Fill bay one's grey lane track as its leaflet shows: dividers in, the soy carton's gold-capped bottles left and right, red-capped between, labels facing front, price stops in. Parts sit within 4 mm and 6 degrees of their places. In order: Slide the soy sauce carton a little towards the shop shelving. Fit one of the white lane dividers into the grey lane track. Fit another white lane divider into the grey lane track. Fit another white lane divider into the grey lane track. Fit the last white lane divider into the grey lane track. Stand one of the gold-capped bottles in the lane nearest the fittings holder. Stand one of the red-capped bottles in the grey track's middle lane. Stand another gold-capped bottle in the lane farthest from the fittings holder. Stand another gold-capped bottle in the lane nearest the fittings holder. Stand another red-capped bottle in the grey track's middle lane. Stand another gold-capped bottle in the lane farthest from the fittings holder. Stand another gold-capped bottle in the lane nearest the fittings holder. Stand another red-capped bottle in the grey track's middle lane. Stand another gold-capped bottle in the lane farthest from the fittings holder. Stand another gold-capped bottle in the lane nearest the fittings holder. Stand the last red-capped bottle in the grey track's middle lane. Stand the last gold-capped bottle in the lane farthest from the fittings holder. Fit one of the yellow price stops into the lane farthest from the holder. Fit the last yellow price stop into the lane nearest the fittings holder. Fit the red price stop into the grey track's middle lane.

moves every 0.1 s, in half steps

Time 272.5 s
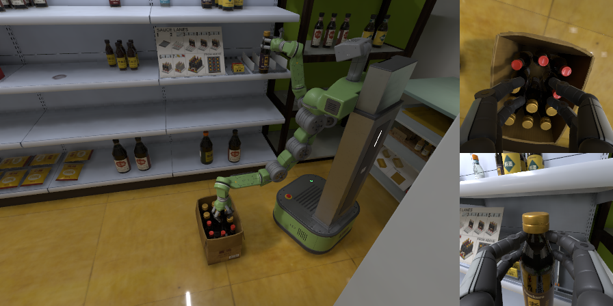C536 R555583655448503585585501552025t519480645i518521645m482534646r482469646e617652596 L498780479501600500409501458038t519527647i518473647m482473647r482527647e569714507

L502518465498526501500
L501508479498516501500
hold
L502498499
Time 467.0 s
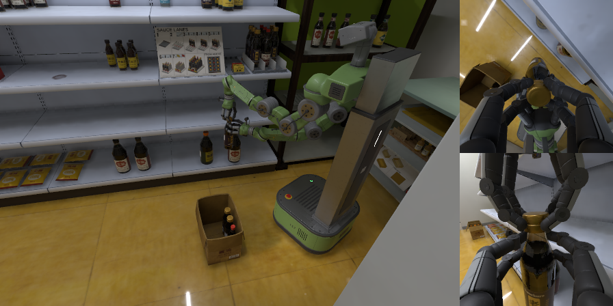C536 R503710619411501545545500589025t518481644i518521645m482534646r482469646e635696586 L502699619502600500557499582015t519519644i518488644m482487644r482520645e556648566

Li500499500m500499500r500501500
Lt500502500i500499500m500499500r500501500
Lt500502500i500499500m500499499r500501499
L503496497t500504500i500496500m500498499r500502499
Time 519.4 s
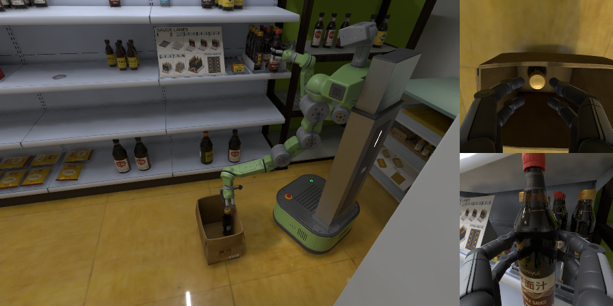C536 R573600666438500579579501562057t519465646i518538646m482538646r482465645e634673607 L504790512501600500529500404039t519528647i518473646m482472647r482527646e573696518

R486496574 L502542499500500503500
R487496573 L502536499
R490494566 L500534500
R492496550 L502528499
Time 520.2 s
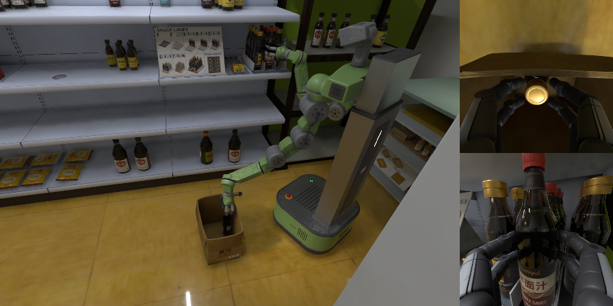C536 R567602691439499579579500561057t519465646i518538646m482538646r482465645e634670619 L504804512500600500529500404039t519528647i518473646m482472647r482527646e568697517

R502520506
R504516499
R503510497
R503504497
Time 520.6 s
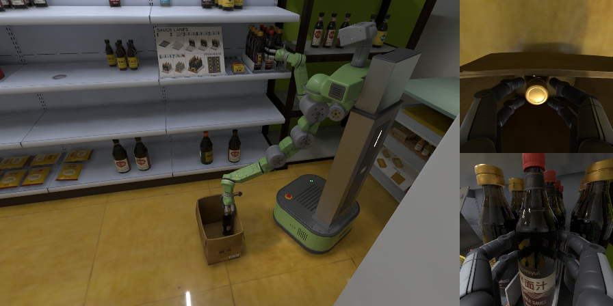C536 R567606691439499579579500561057t519465646i518538646m482538646r482465645e636673618 L504804512500600500529500404039t519528647i518473646m482472647r482527646e568697517

hold
hold
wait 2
R503500500t500518496i500471493m500471493r500527494 Lt500494500i500505501m500506500r500495501
Rt499500500i500499500m500499500r500501500 Lt500488500i500510501m500512500r500489501
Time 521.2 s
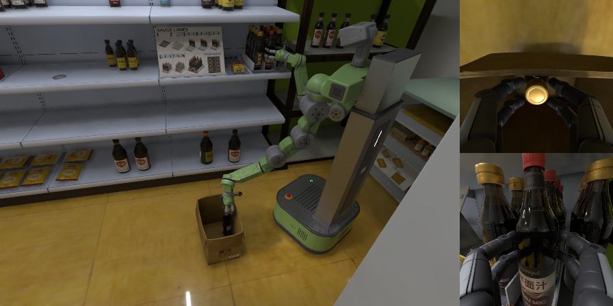C536 R567606691439499579579500561058t519464646i518538646m482539646r482464646e636674618 L504804512500600500529500404034t519525647i518475647m482475647r482525647e568697517

Rt500499500i500501500m500501500r500499500 Lt500487500i500512500m500512500r500488500
Rt500499500i500501500m500501500r500499500 Lt500495498i500506498m500506498r500493498
Rt501499500i500501500m500501500r500499500 Lt500485493i500521490m500520490r500480490
Rt500498500i500501500m500501500r500498500 Lt500473485i500537478m500537478r500464478
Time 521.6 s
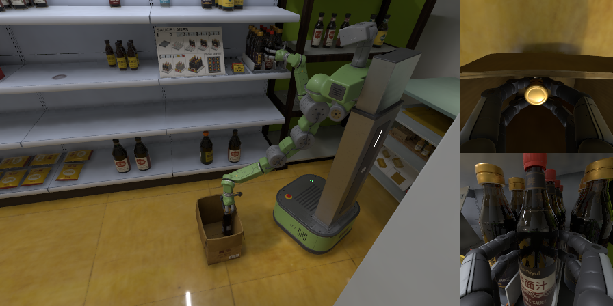C536 R567606691439499579579500561064t519462646i518541647m482542646r482462646e636674618 L504804512500600500529500404018t519517646i518483645m482483645r482516645e568697517

Rt500493500i500505500m500505500r500493500 Lr500465480
Ri500505500m500506500 Lt499478489i500531484m500531484r500469484
Rm500504500
Rt500498501i500501500m500499500
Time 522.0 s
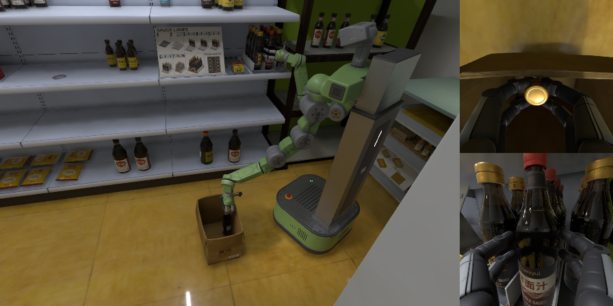C536 R567606691439499579579500561073t519457646i518546647m482546647r482456646e636674618 L504804512500600500529500404015t520515645i518484645m482485645r482516645e568697517

Ri500499500m500498500r500499501 L500488500r500469483
Rt500498501 L500478500
L498460501t498477488i500533481m500533481r500467481
R503500500t499498500 L498442501t498478489i500532482m500532482r500468482
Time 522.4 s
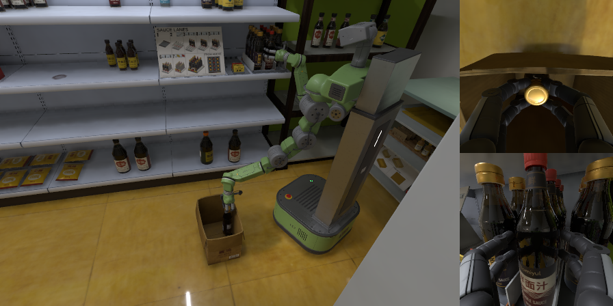C536 R567606691439499579579500561073t519456647i518545647m482545647r482456647e636674618 L504801512500600500529500404015t520515645i518484645m482485645r482515645e570697518

R506500495t499498500 L498416501t498477488i500533481m500533481r500467481
R513498487 L500400500t498474486i500537478m500537478r500463478
R525496471t500497500 L499392498t498471483i500541473m500540473r500460473
R541494453499500498500t500499500 L499388498t498470482i500543471m500542471r500458471
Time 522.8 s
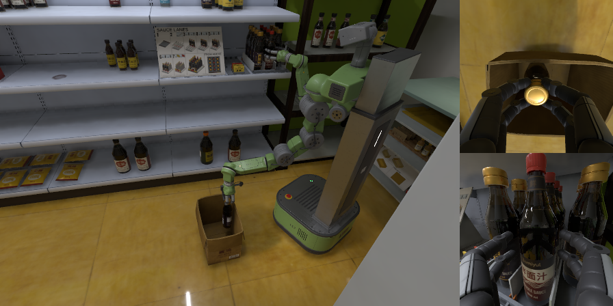C536 R570606687439499579579500561075t518454647i518545647m482545647r482456647e637675616 L504780512499600500529500404015t520515645i518484645m482485645r482515645e578695518

R550484438t501501500 L500384500
R552468431 L500382500
R544456425 L499384498500500497500
R536452418497498500500 L499384498
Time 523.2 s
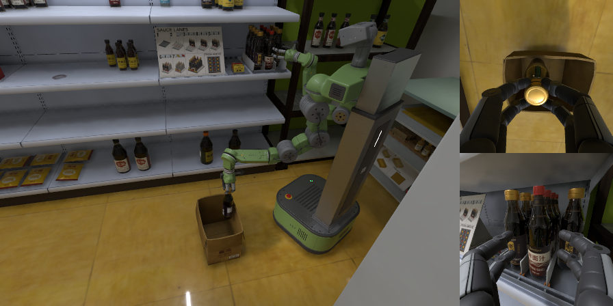C536 R580600671438500579579500562074t519455647i518545647m482545647r482456647e638674611 L504756512499600500529500404014t520514645i518484645m482485645r482515645e581689519

R515480420497496500500 L500384500
R485532432500492500500 L500384500
R466574443500490500500 L495390509
R459590451500488500500 L489402525502502499500
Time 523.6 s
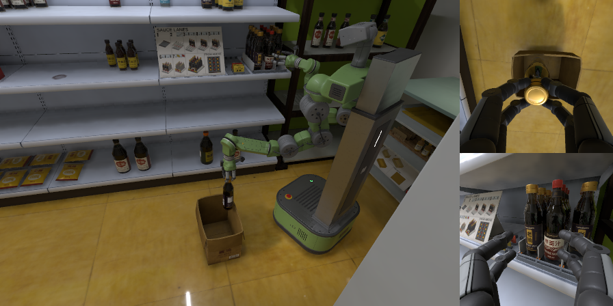C536 R575608657434500575575500566074t519455647i518545647m482545647r482456647e640679601 L504734514499600500529500404014t520514645i518484645m482485645r482515645e581681519

R459592453500488500500 L480428551502504499500
R459592453500488500500 L466460578500508500500
R458592452500488500500 L458482597500510500500
R456592453500488500500 L456488601502510499500
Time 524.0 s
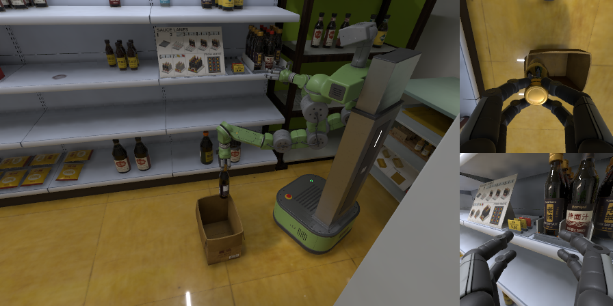C536 R566628647428500569569500572074t519455647i518545647m482545647r482456647e649691593 L496728531500600500524500403014t520514645i518484645m482485645r482515645e574675523

R459592454498488501500 L458488600502508499500
R460592452498488501500 L458486600501508502500
R460590452500488500500e527518488 L462482602501510502500e449488542
R458590452500488500500 L466480603501510502500
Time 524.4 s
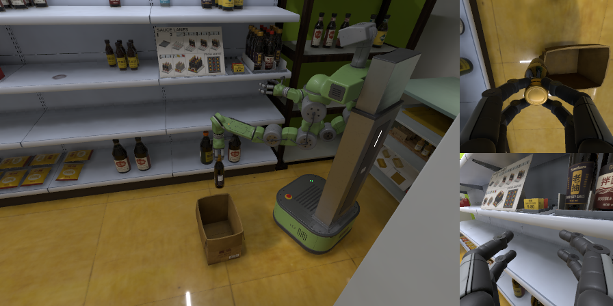C536 R556648636422501563563500578074t519455647i518545647m482545647r482456647e659699587 L487726552501600500517499401014t520514645i518484645m482485645r482515645e562672531

R458592452501488502500 L473478605501510502500
R460590452501488502500 L479470606503510503500i501543471m501542470r501458471
R460590452500488500500 L490466604503512503500
R458592452500490500500 L500460604501512502500
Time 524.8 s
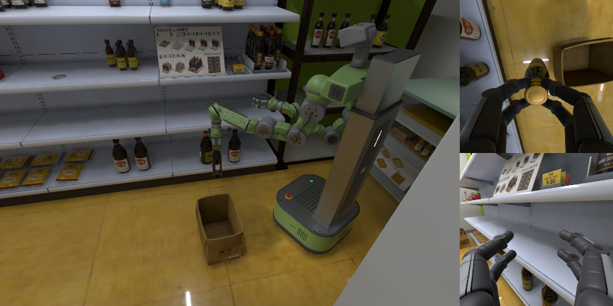C536 R547665627418501557557500582074t519455647i518545647m482545647r482456647e665704585 L483723572501600500510500401014t520514645i518484645m482485645r482515645e554666541

R458590452501490502500 L510456603501512502500
R459590453501490502500 L519450601501512502500
R460590452500488500500 L529448595501512502500
R459590451500488500500 L538444590501512502500
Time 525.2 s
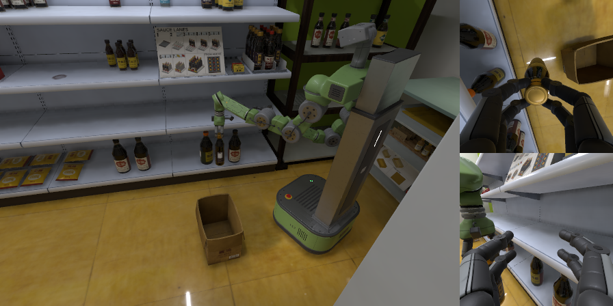C536 R537687616414500551551500586074t519455647i518545647m482545647r482456647e666706583 L488713596500600500500500400014t520514645i518484645m482485645r482515645e552659552

R456590453500490500500 L544442585500512500500t498471483i501543471m501542470r501458471
R454590457500490500500 L550440583502512499500i501543471m501542470r501458471
R449580472500492500500e483498498 L550442576502512499500i501543471m501542470r501458471e512472539
R445564493e449488501 L545450564500510500500i501543471m501542470r501458471e509484536
